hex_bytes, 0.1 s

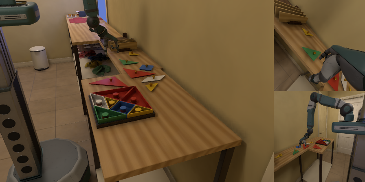R -167 424 1313, 0 100 -2, 87 1 49, 45, tips 15 6 124, 15 88 125, 6 44 74. Base. Camera 532, 0 48 88, 100 1 0

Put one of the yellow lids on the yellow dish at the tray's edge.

6A584781680B7F387DB9A8008157FD8037C2800800800800800800800
